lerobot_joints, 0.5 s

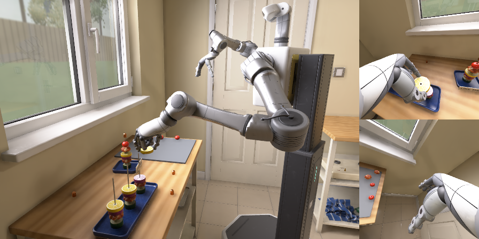R joints 91 50 -58 111 -111 96 -104, 559 -59 430, 0 0 -100, 100 0 0, 104, tips 9 -10 133, 25 112 135, 7 113 135, -11 113 131. L joints -48 43 41 130 39 -61 72, 265 683 208, 39 -16 -91, -38 -93 0, 29, tips 13 -18 134, 17 -76 135, 7 -49 67, -11 -46 60. Torso joints 787. Base. Camera -397 1192 536, 67 -70 -26, -73 -69 -1
{"right_j1.pos": 90.8, "right_j2.pos": 50.3, "right_j3.pos": -58.1, "right_j4.pos": 110.8, "right_j5.pos": -110.9, "right_j6.pos": 95.6, "right_j7.pos": -103.7, "right_grip.pos": 100, "right_thumb_x.pos": 8.8, "right_thumb_y.pos": -10.0, "right_thumb_z.pos": 133.1, "right_index_x.pos": 24.9, "right_index_y.pos": 112.2, "right_index_z.pos": 134.9, "right_middle_x.pos": 6.5, "right_middle_y.pos": 112.7, "right_middle_z.pos": 135.3, "right_ring_x.pos": -11.4, "right_ring_y.pos": 113.1, "right_ring_z.pos": 131.3, "left_j1.pos": -48.1, "left_j2.pos": 43.1, "left_j3.pos": 41.3, "left_j4.pos": 129.6, "left_j5.pos": 39.3, "left_j6.pos": -61.2, "left_j7.pos": 72.4, "left_grip.pos": 28, "left_thumb_x.pos": 13.2, "left_thumb_y.pos": -17.7, "left_thumb_z.pos": 133.8, "left_index_x.pos": 17.1, "left_index_y.pos": -76.4, "left_index_z.pos": 135.2, "left_middle_x.pos": 6.9, "left_middle_y.pos": -48.9, "left_middle_z.pos": 67.4, "left_ring_x.pos": -10.9, "left_ring_y.pos": -46.2, "left_ring_z.pos": 60.1, "t1.pos": 787.3, "forward.pos": 0.0, "left.pos": 0.0, "turn_left.pos": 0.0}

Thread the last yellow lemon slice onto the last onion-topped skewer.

{"right_j1.pos": 90.8, "right_j2.pos": 50.4, "right_j3.pos": -58.1, "right_j4.pos": 111.0, "right_j5.pos": -110.8, "right_j6.pos": 95.6, "right_j7.pos": -103.6, "right_grip.pos": 100, "right_thumb_x.pos": 8.8, "right_thumb_y.pos": -9.9, "right_thumb_z.pos": 133.1, "right_index_x.pos": 24.9, "right_index_y.pos": 112.2, "right_index_z.pos": 134.9, "right_middle_x.pos": 6.5, "right_middle_y.pos": 112.7, "right_middle_z.pos": 135.4, "right_ring_x.pos": -11.4, "right_ring_y.pos": 113.0, "right_ring_z.pos": 131.4, "left_j1.pos": -43.0, "left_j2.pos": 46.4, "left_j3.pos": 38.5, "left_j4.pos": 125.4, "left_j5.pos": 38.1, "left_j6.pos": -62.1, "left_j7.pos": 73.5, "left_grip.pos": 13, "left_thumb_x.pos": 14.1, "left_thumb_y.pos": -29.5, "left_thumb_z.pos": 132.1, "left_index_x.pos": 18.1, "left_index_y.pos": -65.3, "left_index_z.pos": 133.0, "left_middle_x.pos": 6.9, "left_middle_y.pos": -48.1, "left_middle_z.pos": 68.0, "left_ring_x.pos": -10.8, "left_ring_y.pos": -45.3, "left_ring_z.pos": 60.7, "t1.pos": 787.3, "forward.pos": 0.0, "left.pos": 0.0, "turn_left.pos": 0.0}
